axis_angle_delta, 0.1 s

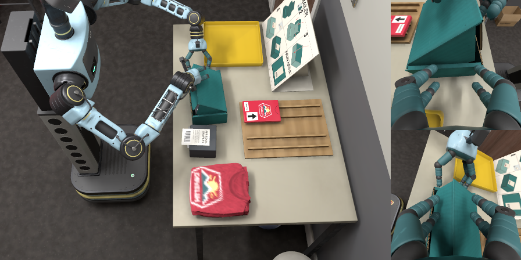R 514 35 950, 27 66 -70, 91 7 41, 56, tips 19 -36 131, 19 36 131, -19 36 131, -19 -39 131. L 525 129 876, 2 -71 -70, -100 -1 -2, 64, tips 19 40 131, 19 -41 131, -19 -40 131, -19 40 131. Base. Camera 505 -997 2328, 0 48 -87, 100 -3 -2

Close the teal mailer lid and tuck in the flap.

right position: 0.2 0.1 -0.3; rotation: 0.13 -0.99 0.00 0.6; gripper: 5.7; thumb: 0.0 0.0 0.0; index: 0.0 0.0 0.0; ring: 0.0 0.5 0.0
left position: -0.1 0.1 -0.4; rotation: 0.40 0.91 -0.10 1.1; gripper: 4.9; thumb: 0.0 0.0 0.0; index: 0.0 0.6 0.1; middle: 0.0 -0.1 0.0; ring: 0.0 0.0 0.0
base: 0.0 0.0 0.0
